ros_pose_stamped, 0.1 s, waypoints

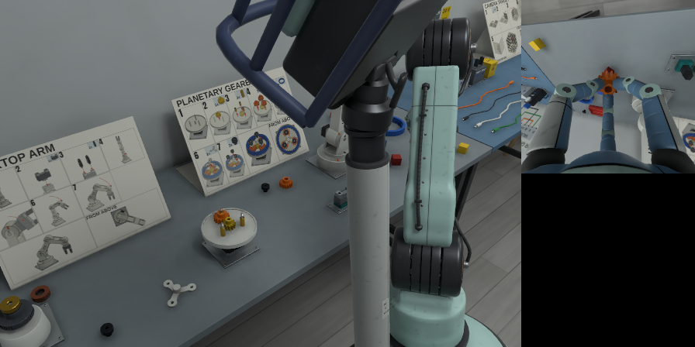R 294 -448 943, 21 -28 -94, 58 81 -11, 16, tips 0 -15 146, 14 8 146, -14 8 146. Base. Camera -298 575 1586, 65 -49 -58, -61 -80 -1
pose: {position: {x: 0.2943, y: -0.4478, z: 0.9425}, orientation: {x: 0.292, y: 0.939, z: -0.105, w: 0.146}}
gripper: {position: 0.0160}
thumb: {thumb_x: 0.0000, thumb_y: -0.0152, thumb_z: 0.1463}
index: {index_x: 0.0141, index_y: 0.0084, index_z: 0.1460}
middle: {middle_x: -0.0142, middle_y: 0.0081, middle_z: 0.1458}
base: {forward: 0.0000, left: 0.0000, turn_left: 0.000}

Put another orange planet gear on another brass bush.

pose: {position: {x: 0.3087, y: -0.3959, z: 0.9725}, orientation: {x: 0.280, y: 0.919, z: -0.145, w: 0.236}}
gripper: {position: 0.0016}
thumb: {thumb_x: 0.0000, thumb_y: -0.0049, thumb_z: 0.1416}
index: {index_x: 0.0008, index_y: 0.0007, index_z: 0.1386}
middle: {middle_x: -0.0023, middle_y: 0.0010, middle_z: 0.1399}
base: {forward: -0.0001, left: 0.0004, turn_left: 0.000}
